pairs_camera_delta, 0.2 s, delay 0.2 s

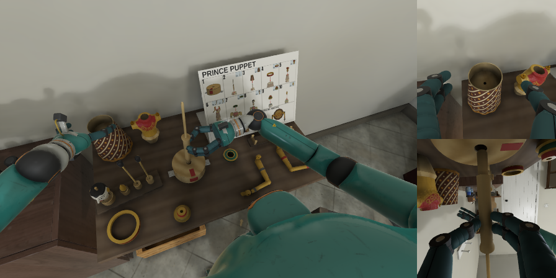R -59 20 646, -93 36 -9, 35 78 -52, 15, tips 0 -17 145, 12 14 146, -12 15 147. L -372 -33 628, -9 -39 92, 100 -6 7, 116, tips 0 67 146, 12 -66 147, -12 -66 147. Base. Camera 709, 3 -57 -82

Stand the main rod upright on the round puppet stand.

R: position x=+0 y=-1 z=+2 rotation rx=+0.7 ry=+0.2 rz=-0.1 grip=-15 thumb thumb_x=+0 thumb_y=+13 thumb_z=-5 index index_x=+0 index_y=-10 index_z=-4 middle middle_x=+0 middle_y=-12 middle_z=-4 | L: position x=+0 y=+0 z=+0 thumb thumb_x=+0 thumb_y=-1 thumb_z=+0 index index_x=+0 index_y=+1 index_z=+0 middle middle_x=+0 middle_y=+0 middle_z=+0 | base forward=+0 left=+0 turn_left=+0.0
